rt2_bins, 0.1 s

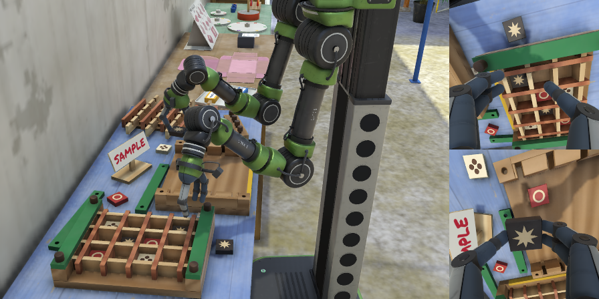R 493 -54 167, -1 1 -100, -95 31 1, 43, tips 0 -29 144, 12 31 147, -12 31 147. L 438 391 154, 0 0 -100, 43 90 0, 59, tips 0 39 145, 12 -38 146, -12 -38 146. Base. Camera 410 1507 914, -5 -88 -47, -100 5 1

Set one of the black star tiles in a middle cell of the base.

0 110 137 119 128 128 135 199 128 128 128 128 128 128 128 128 128 128 128 128 128 128 128 135 128 128 128 128 128 128 128 128 128 128 128 128
